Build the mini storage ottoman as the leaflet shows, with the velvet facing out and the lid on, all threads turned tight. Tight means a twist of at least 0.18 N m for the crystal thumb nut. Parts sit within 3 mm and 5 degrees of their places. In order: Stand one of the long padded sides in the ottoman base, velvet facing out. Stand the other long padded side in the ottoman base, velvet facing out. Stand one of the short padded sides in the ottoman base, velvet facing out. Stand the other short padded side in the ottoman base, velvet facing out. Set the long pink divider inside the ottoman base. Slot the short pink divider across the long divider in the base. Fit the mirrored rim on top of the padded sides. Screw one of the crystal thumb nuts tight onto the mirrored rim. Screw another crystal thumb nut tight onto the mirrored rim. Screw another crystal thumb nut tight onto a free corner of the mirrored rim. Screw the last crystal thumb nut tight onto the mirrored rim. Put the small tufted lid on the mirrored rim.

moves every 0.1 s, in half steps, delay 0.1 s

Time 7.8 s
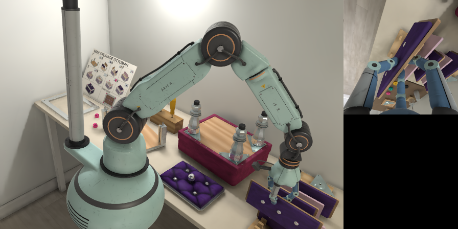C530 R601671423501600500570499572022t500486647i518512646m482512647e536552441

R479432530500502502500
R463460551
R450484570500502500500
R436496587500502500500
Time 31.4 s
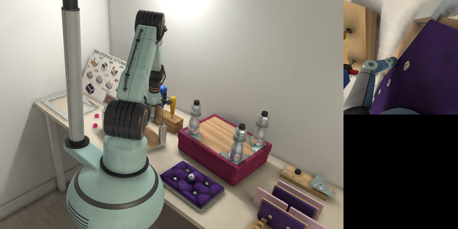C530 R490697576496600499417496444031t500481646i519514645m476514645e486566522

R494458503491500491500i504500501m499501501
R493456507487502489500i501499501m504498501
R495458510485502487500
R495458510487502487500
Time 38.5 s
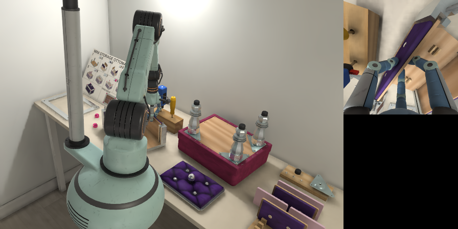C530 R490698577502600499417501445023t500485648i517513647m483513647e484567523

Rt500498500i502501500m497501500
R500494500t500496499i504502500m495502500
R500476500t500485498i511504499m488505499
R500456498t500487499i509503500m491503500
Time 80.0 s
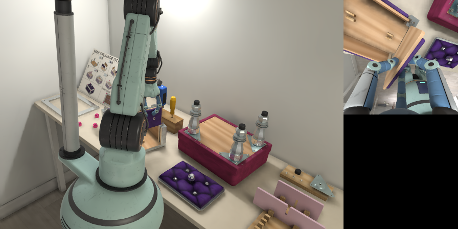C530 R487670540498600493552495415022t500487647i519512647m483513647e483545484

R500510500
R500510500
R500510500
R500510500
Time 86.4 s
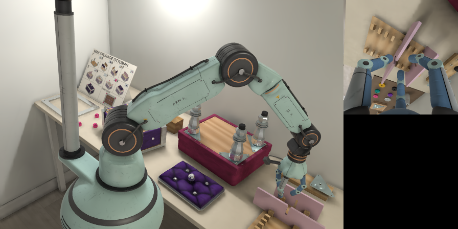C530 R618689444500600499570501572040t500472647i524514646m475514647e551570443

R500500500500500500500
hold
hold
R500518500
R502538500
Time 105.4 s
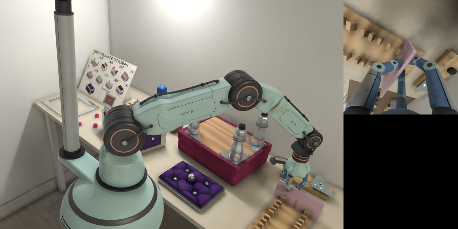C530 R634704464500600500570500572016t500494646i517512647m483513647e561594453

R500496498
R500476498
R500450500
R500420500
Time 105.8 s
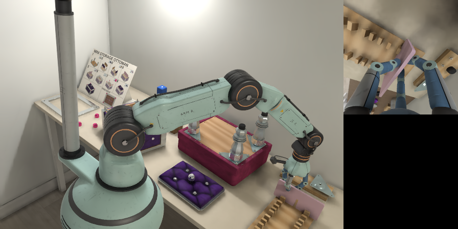C530 R634700464500600501570499572015t500492646i516510647m483510647e560590452

R500398500
R500390500
R496392500
R484408501500496502500
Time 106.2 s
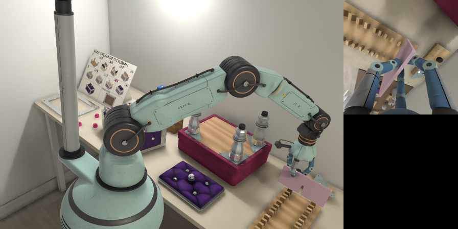C530 R634678464500600501570499572015t500492646i516510647m483510647e554578451

R468430501500494502500
R445458505500490500500
R423482507498486500500
R403494510498484502500
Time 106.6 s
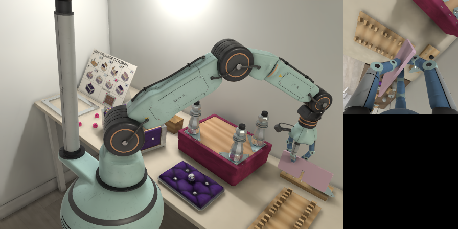C530 R624665465500600501565499576015t500492646i516510647m483510647e545564451

R391498513500480502500
R380500516500478502500
R378500520500478502500
R382500524500478502500
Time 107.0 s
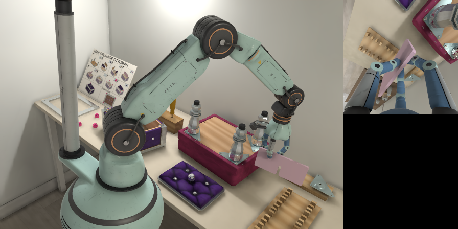C530 R600665468500600500553500585015t500492646i516510647m483510647e529549452

R383500526500478502500
R383500528500478502500
R387500532500478502500
R384500536500478502500
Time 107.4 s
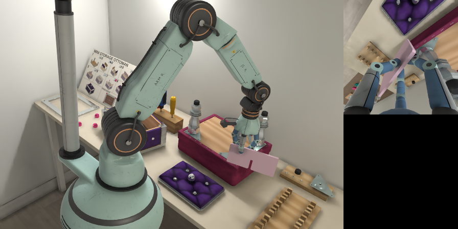C530 R574665474500600500538500592015t500492646i516510647m483510647e514540453

R386500540500478502500
R390498543500478502500
R390498547500476502500
R391500551502476502500
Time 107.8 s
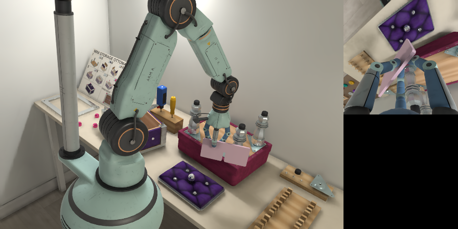C530 R549665483500600499522501598015t500492646i516510647m483510647e500535454

R393500555502476502500
R395500559500478502500
R394500563500478502500
R398500567502476502500
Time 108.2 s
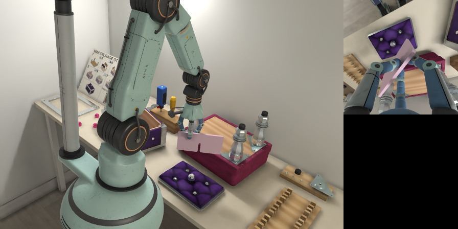C530 R526665496500600499504501600015t500492646i516510647m483510647e491533455

R404498570502478504500
R403498574502478504500
R405500576502478502500
R407500580502476502500
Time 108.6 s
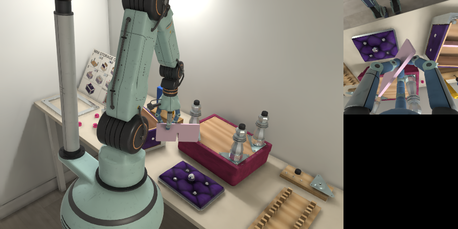C530 R504665511500600499487501599015t500492646i516510647m483510647e486534461

R411500583502478502500
R412500585500478502500
R414498589500478502500
R416498593502478502500
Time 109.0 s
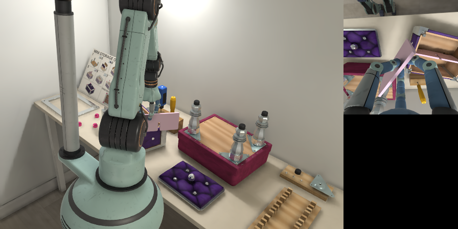C530 R484665528500600499469501595015t500491646i516510647m483510647e480538472

R418500593502478502500
R422500594502480502500
R426500594502480502500
R434504585502482502500
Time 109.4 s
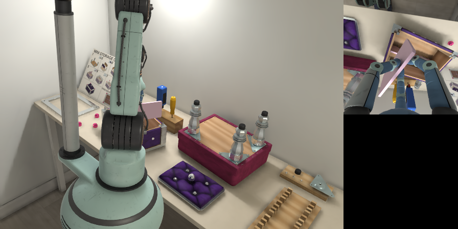C530 R467665548499600499454501589015t500491646i516510647m483510647e473545485

R448508568502486502500
R468518543502490500500
R484526525
R493518509
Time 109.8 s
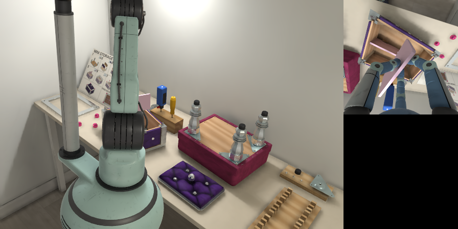C530 R457668561499600499446500584015t500491646i516510647m483510647e469552494

R498504502500500502500
hold
hold
R502502500502500500500
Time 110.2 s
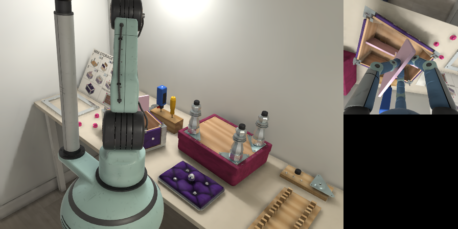C530 R456669562498600499446500584015t500491646i516510647m483510647e469552495

R502506502506498499500
R502508502510498499500
R502508502510498501500
R502510500
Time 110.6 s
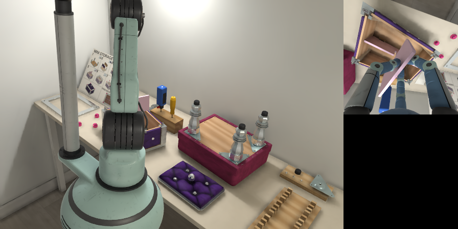C530 R457671562498600504445496583015t500491646i516510647m483510647e469552494

R500510500
R500512500
R500512500
R500510500
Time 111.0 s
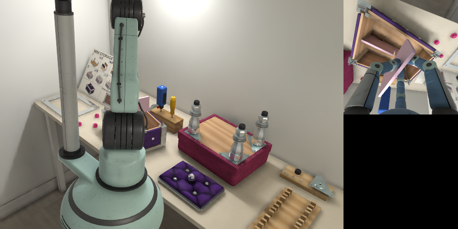C530 R457673562498600505445495583015t500491646i516510647m483510647e469553495

R500510500
R500512498
R500512498
R500510500
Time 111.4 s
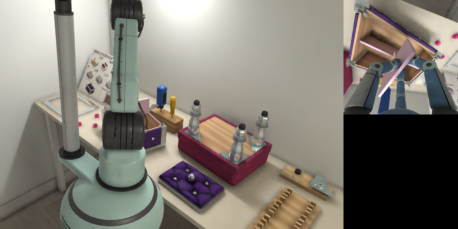C530 R457676562498600505445495583015t500491646i516510647m483510647e469554496

R500510500
R500510500
R500510500
R500510502
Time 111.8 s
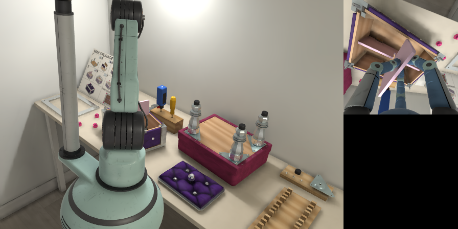C530 R457678562498600505445495583015t500491646i516510647m483510647e469555497

R500512500
R500512500
R500510500
R500510500
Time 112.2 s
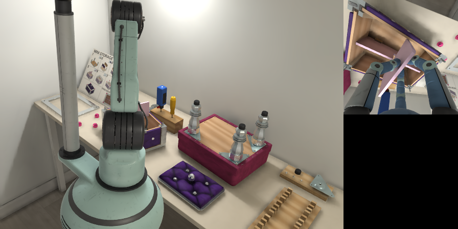C530 R457681562498600505445495583015t500491646i516510647m483510647e468556499

hold
hold
hold
R500520500502500500500
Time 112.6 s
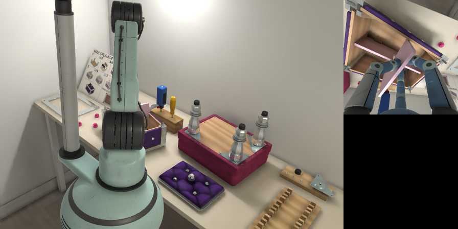C530 R457682562498600505445495583015t500491646i516510647m483510647e468556499

R500540500
R500542500
R500536502
R500528500
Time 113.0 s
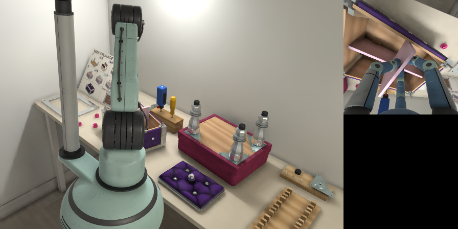C530 R457689562498600506445494583015t500491646i516510647m483510647e468561503

R500522500
R500520500
R500520500
R500518500
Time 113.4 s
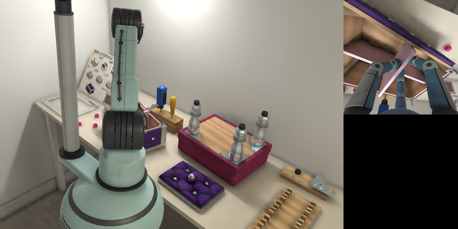C530 R457695562498600506445494583015t500491646i516510647m483509647e467564506

R500518500
R500518500
R500520500
R500520500
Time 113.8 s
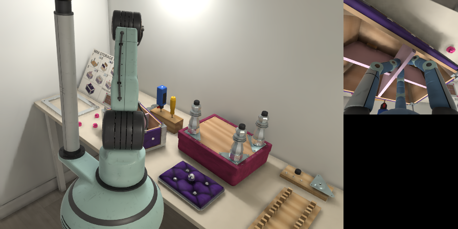C530 R457699562498600506445494583015t500491646i516510647m483509647e467566508

R500518500
R500510500
hold
Rt500504499i500499500m501500500
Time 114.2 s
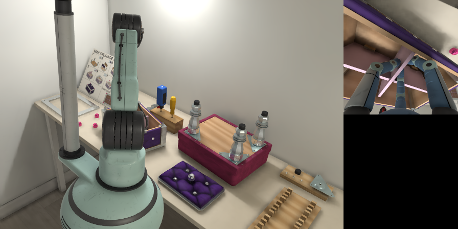C530 R457702562498600506445494583016t500491647i516511647m483511647e467568509

Rt500506498i501499499
Rt500506498
Rt500502499i500498500
R500500500t500498499i500499500m499498499
Rt500496499i502500500m497500499
R500494500t500495500i505501500m495501500
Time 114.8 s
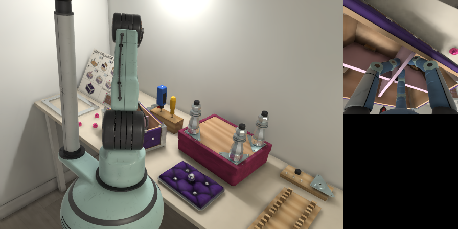C530 R457702562498600506445494583019t500489646i517512647m483511647e467568509

R500476500t500481500i512505500m487506500
R498454500t500483500i509504500m490505500
R494432501t500489500i503501500m496502500
R487422507498498498500m502499500
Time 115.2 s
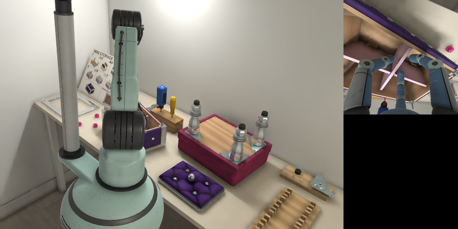C530 R456692562498600506445494583044t500472646i526516647m472516647e467562504

R466436519498494498500
R443458533498490500500
R422482545496488500500m501499500
R407496554496486498500
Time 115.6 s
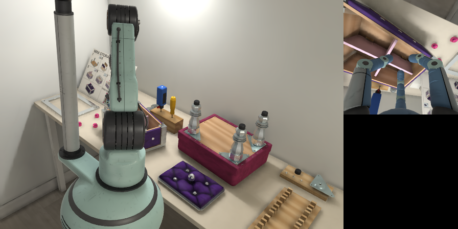C530 R445682569499600504439496579041t500472647i525514647m475514647e462562503

R397502557498484498500
R393500559498484498500
R399500558498484500500
R409502550498486500500
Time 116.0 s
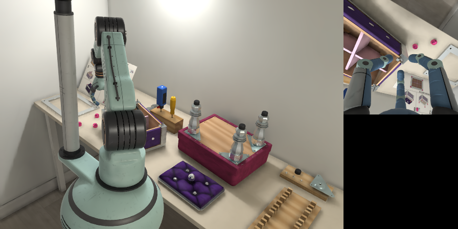C530 R422682582500600501430499571041t500472647i525514647m475514647e449576510

R432502538498490500500
R456500526500492500500
R479498512
R494498503
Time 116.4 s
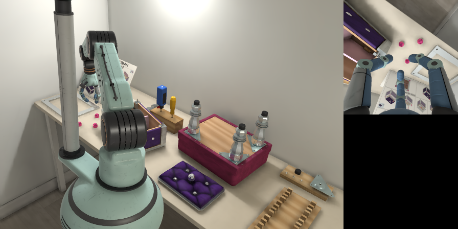C530 R411682588501600500426501567040t500472647i525514647m476514647e443586513

hold
hold
B500501500
B501504500
B501509500
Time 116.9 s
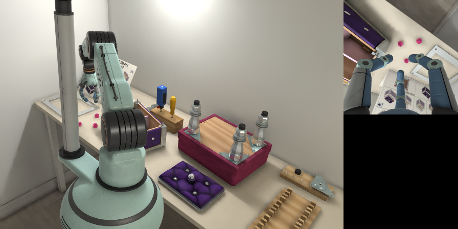C530 R411682588501600501426500567040t500472647i525514647m476514647e442586514

B501514500
B501518500
B502522500
B502525500
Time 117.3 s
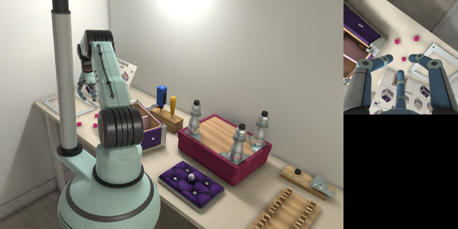C530 R407682593501600501426500567040t500472647i525514647m476514647e437586519

R500502502 B502528500
B502531501
B503534501
B503535500
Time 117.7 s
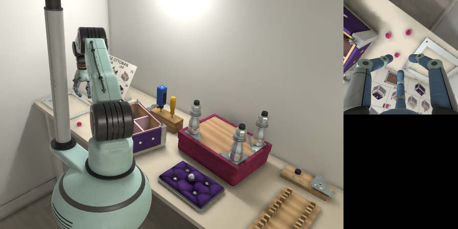C530 R397682602500600501426500567040t500472647i525514647m476514647e427586529

B503536500
B503537500
B503536500
B503536500
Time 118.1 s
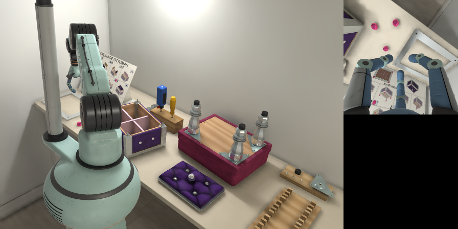C530 R386682614501600501426500567040t500472647i525514647m476514647e416586541

B503535500
B503534500
B502531501
B502528501
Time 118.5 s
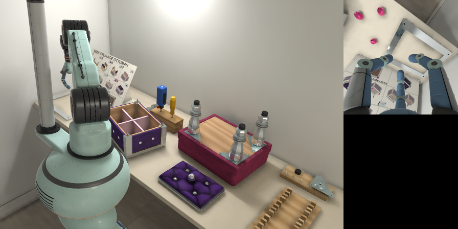C530 R375682625501600501426500567040t500472647i525514647m476514647e405586552

B502525500
B502522500
B502517500
B501513500
